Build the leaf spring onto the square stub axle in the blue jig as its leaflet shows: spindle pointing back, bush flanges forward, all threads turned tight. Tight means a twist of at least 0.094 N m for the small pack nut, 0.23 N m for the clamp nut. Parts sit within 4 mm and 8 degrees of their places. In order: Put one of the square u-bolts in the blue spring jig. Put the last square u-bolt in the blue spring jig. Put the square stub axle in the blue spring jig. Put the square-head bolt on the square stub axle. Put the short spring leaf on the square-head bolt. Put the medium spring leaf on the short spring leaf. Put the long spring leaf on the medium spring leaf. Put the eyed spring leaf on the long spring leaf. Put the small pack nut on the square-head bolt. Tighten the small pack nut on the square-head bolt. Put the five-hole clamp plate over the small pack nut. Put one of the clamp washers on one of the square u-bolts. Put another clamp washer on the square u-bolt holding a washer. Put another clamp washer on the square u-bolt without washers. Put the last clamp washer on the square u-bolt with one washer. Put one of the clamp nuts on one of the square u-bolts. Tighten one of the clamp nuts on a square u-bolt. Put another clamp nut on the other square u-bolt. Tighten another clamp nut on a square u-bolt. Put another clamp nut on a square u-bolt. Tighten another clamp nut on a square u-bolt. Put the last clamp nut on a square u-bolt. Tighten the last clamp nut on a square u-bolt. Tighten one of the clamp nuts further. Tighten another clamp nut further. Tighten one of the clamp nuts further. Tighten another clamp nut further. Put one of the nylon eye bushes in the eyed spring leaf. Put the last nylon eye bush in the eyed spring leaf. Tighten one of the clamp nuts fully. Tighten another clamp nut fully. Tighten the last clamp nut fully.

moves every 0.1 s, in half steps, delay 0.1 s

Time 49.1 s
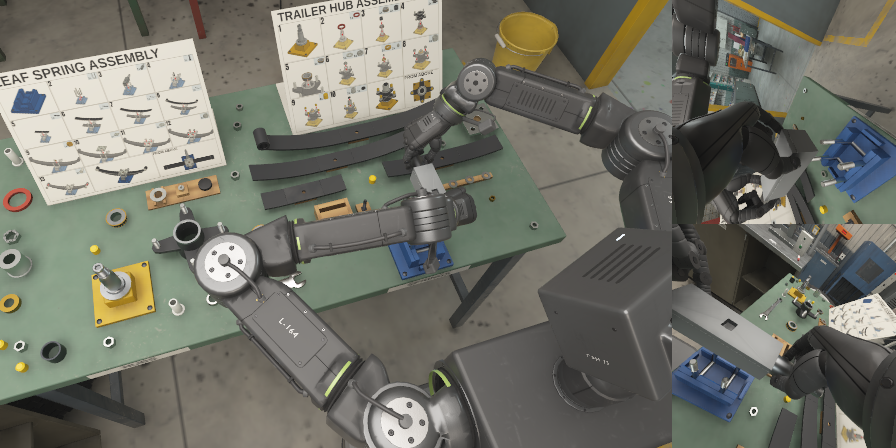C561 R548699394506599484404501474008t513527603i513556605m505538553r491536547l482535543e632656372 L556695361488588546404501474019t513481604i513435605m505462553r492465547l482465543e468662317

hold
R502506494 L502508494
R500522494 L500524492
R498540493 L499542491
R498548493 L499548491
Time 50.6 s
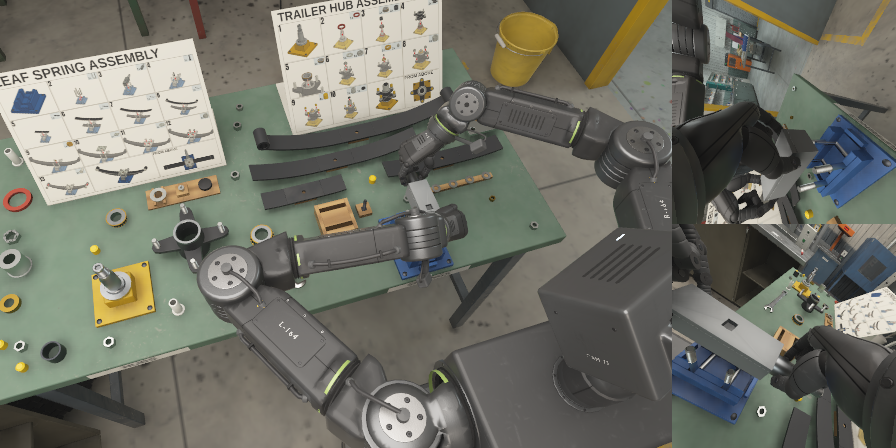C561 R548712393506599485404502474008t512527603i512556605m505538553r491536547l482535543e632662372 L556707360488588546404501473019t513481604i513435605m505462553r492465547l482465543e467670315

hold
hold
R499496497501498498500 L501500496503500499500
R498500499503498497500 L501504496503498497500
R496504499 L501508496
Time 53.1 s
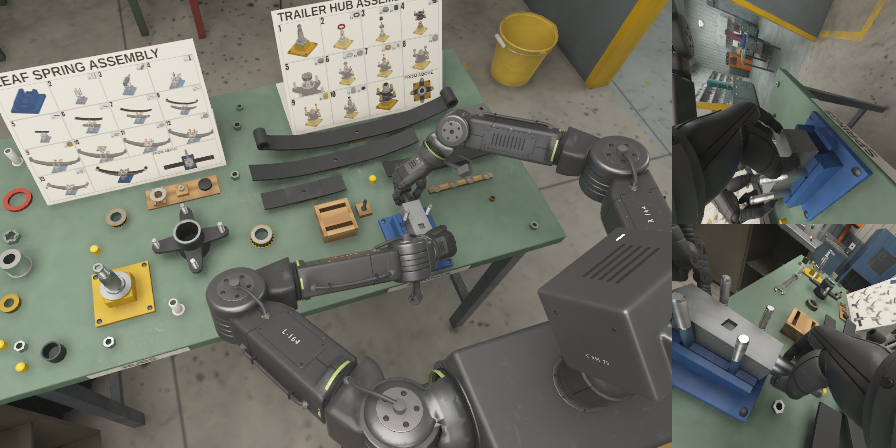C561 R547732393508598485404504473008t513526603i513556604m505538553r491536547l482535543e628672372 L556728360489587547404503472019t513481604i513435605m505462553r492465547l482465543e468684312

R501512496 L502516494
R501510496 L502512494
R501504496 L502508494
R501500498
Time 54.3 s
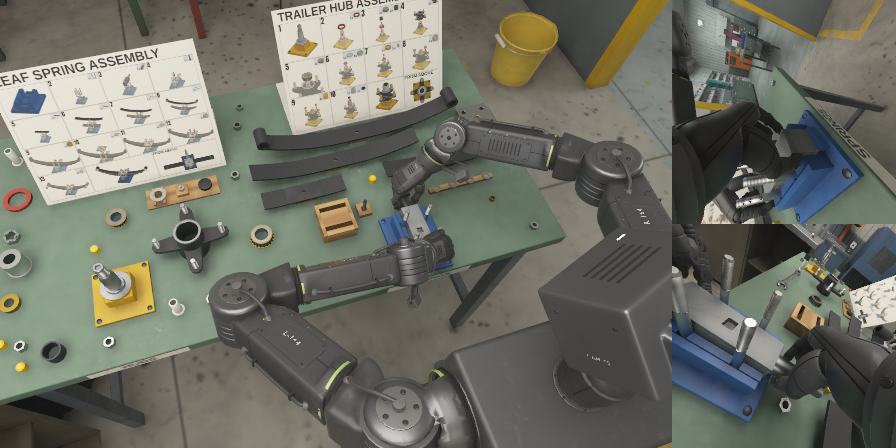C561 R548737393508598485404504473008t513527603i513556604m505538553r491536547l482535543e628675372 L556731360489588547404502472019t513481604i513435605m505462553r492465547l482465543e468686311

R501494498 L501498496500500500500t500484496i502520496
R501496498 Lt500501500i500499500r500501500
R501502496t503529486i507465481 Lt500501500r500501500
Rt501511497i502486496 Lt500501500i500498500
R499498496t500499500i500501500 Lt500501500i500498500
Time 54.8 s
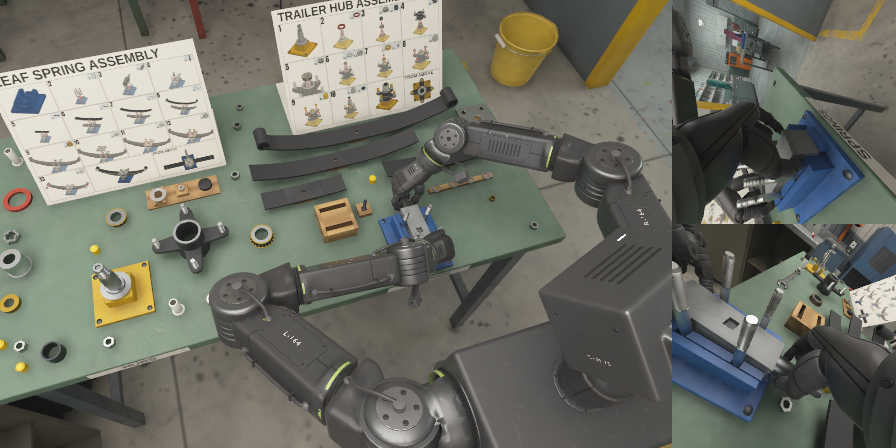C561 R548738393508599485404504473008t513526603i513556604m505538553r491536547l482535543e627675372 L556731360489588547404503472023t512484604i513434605m505462553r492465547l482465543e468686311

R501498498t500499500 Lt500503499i500496500
Rt500499500i500502500 Lt501513499i500490500m500501504r500500503l501502502
Rt500499500i500502500 Lt501511500m500500505r500501503l500502505
Rt500494500i500506500m500500501r500499501l500500501 Lt500508501i500495500m500500506r500501506l500501503
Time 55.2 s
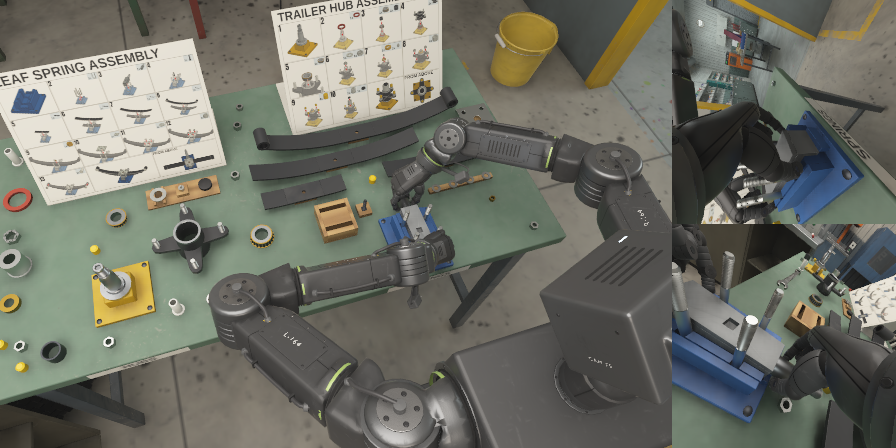C561 R547737393508599485404504473012t512523604i512559605m505538553r491536547l482535543e627675371 L556731360489588547404503473033t513491604i513427605m505463555r492466549l482466544e468686311

Rt500487500i500511500m500499505r500499504l501498502 L501500498i500501500m500500505l500500502
Rt500489500i500508500m500500505r500499503l500499504 Li500503500m500500504l500500501
Rt500493500i500504500m500500505r500499506l500499503 Lt500499500m500500503r500500503
Ri500499500m500500505 Lm500500502r500500502l500500501
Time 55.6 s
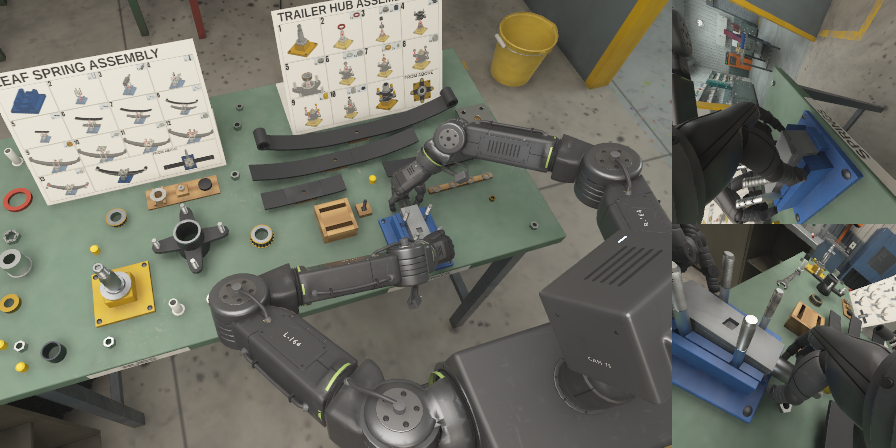C561 R547738393508599485404504473026t512514604i512568605m505537557r492535550l482533545e627675371 L556731360489588547404502472039t513496605i513425605m505463560r492466553l482467547e468686311

Rl500500501 Ll500500501
Rm500499503r500500502l500500501 Ll501500501
Ll501500502
Rm500500501l500500501
Rl501500501
Rl501500501 Ll500500501
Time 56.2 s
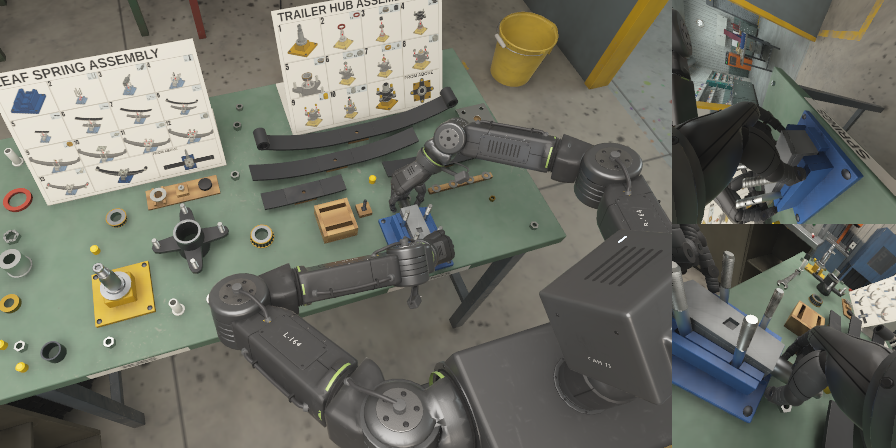C561 R547738393508599485404504473028t512511604i512567605m505537562r492534555l482533548e627675371 L556731360489588547404502472037t513495605i513426605m505463562r492467555l482467550e468686311

Rl500500501
Rl500500501
Rl500500501
hold
hold
Rl500500501
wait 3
Rt500505500i500495500 L503498499
hold
hold
Rt500504500i500496500
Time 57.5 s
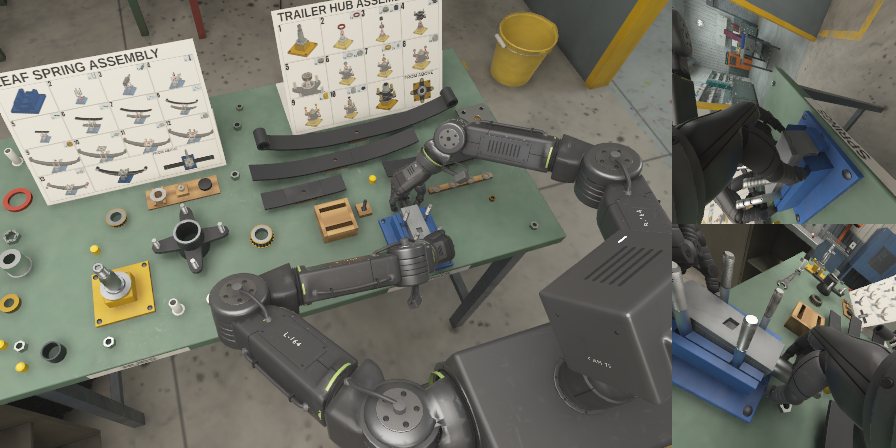C561 R547738393508599485404504473025t512513604i512565605m505537562r492534555l482533550e627675371 L556731360489588547404502472037t513495605i513426605m505463562r492467555l482467550e468686311

Rt500503500i500496500
Rt500503500
Rt500503500i500496500
Rt500503500i500496500
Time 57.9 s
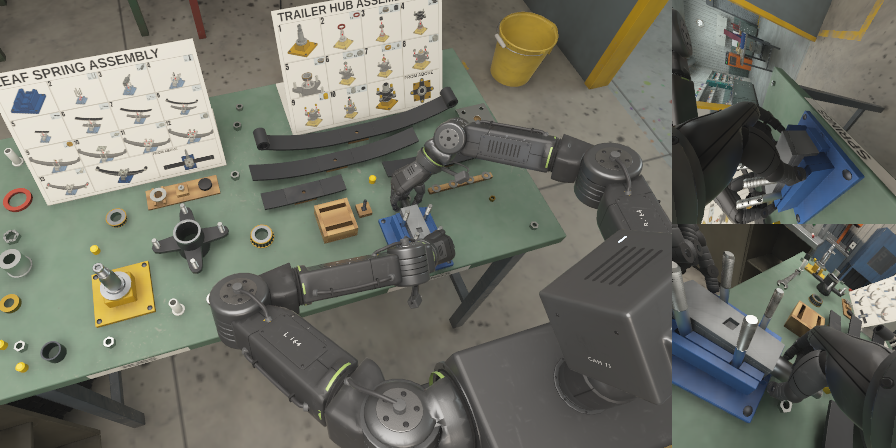C561 R547738393508599485404504473018t512518604i513560605m506537562r492534555l482533550e627675371 L556731360489588547404502472037t513495605i513426605m505463562r492467555l482467550e468686311

Rt500503500
Rt500503500i500501500
Rt500503500
Rt500503500
Rt500503500
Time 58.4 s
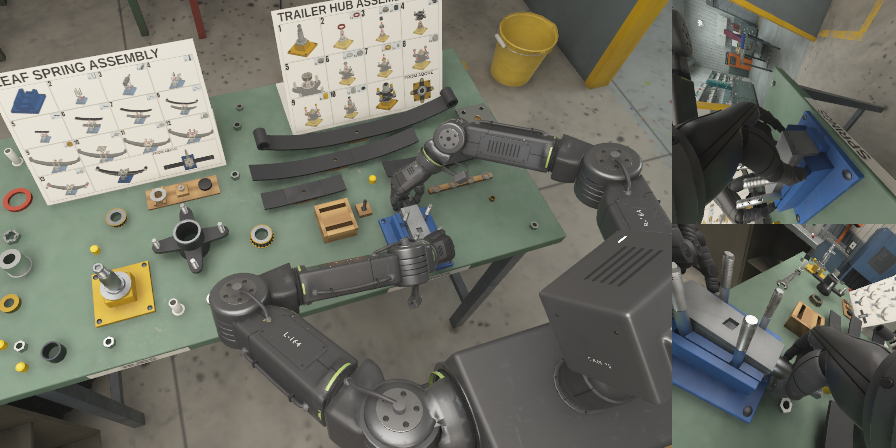C561 R547738393508599485404504473012t513523604i513559605m506537562r492534555l482533550e627675371 L556731360489588547404502472037t513495605i513426605m505463562r492467555l482467550e468686311

Rt500503500
Rt500499500
Rt501516495i502483495m500500499r500500499l501500499
Rt504532485i506468486m500500497r500500497l501500498
Rt506541475i508459476
Ri508461476m500500497l500500498
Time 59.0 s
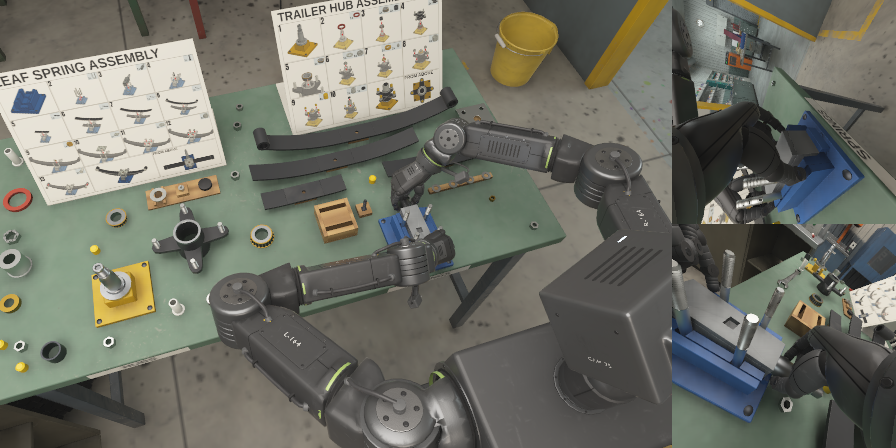C561 R548738393508599485404504473007t513527604i513556604m506537560r492534554l482533549e627675371 L556731360489588547404502472037t513495605i513426605m505463562r492467555l482467550e468686311

Rt506540475m500500497r500500498l500500498
Ri508461476r500500498
Rt506538476i508461475m500500497r500500498l501500498
Rr500500498
hold
Rm500500498r500500498l500500498
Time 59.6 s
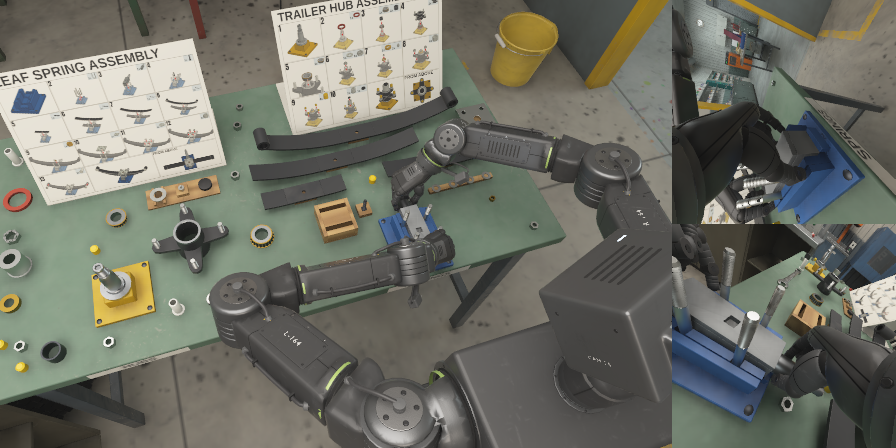C561 R548738393508599485404504473005t513529603i513556604m506537556r492534550l483533546e627676371 L556731360489588547404502472037t513495605i513426605m505463562r492467555l482467550e468686311

hold
hold
Rm500501498r500501499l500501499
hold
hold
hold
Rr500501499l500501499
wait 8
R498492499
R497492501
hold
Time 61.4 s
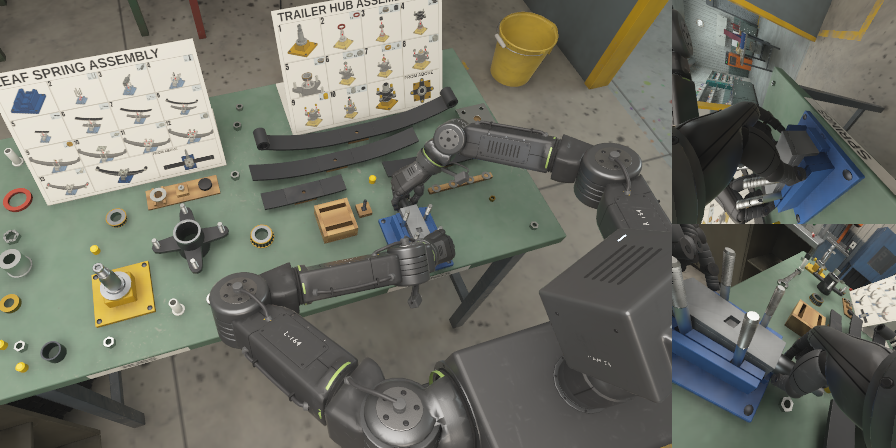C561 R548738393508599485404504473005t513529603i513556604m506538553r492535547l482535543e627676371 L556731360489588547404502472037t513495605i513426605m505463562r492467555l482467550e468686311

R499494504
R497494501
hold
hold
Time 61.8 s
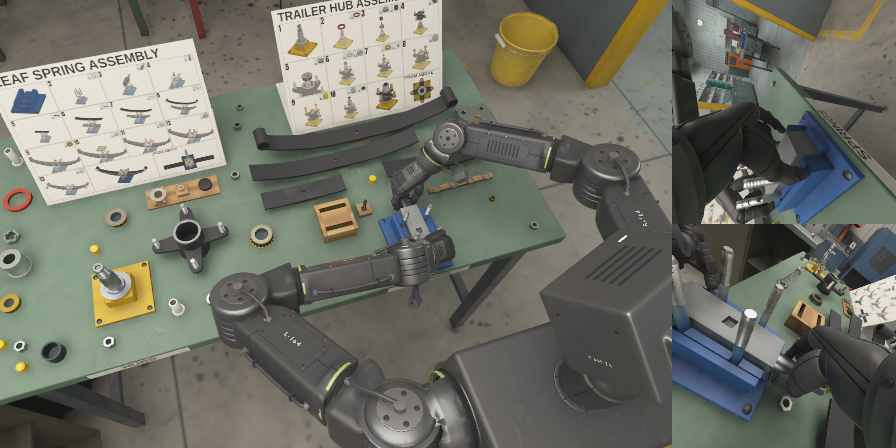C561 R547738394508599485404503473004t513529603i513555604m506538553r492535547l482535543e627676371 L556731360489588547404502472037t513495605i513426605m505463562r492467555l482467550e468686311

hold
hold
R498492499
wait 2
R498488499t503520491i504477491
R496484499t500499500i500499500
Ri500501500
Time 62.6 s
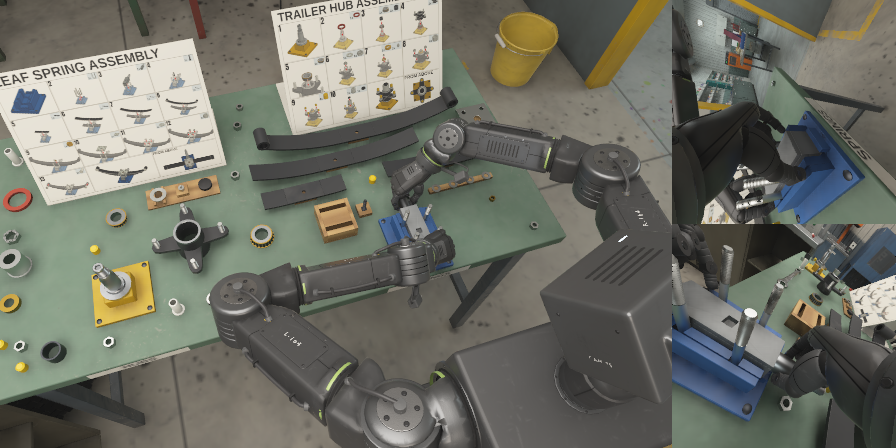C561 R547738394508599485404504473005t513529603i512555604m506538553r492535547l482535543e627676371 L556731360489588547404502472037t513495605i513426605m505463562r492467555l482467550e468686311

Rt500500499i501501500
Rt500501499i501501500
R502496494t500501499i500501500
Rt500490500i500508500m500499504r500499503l500499503
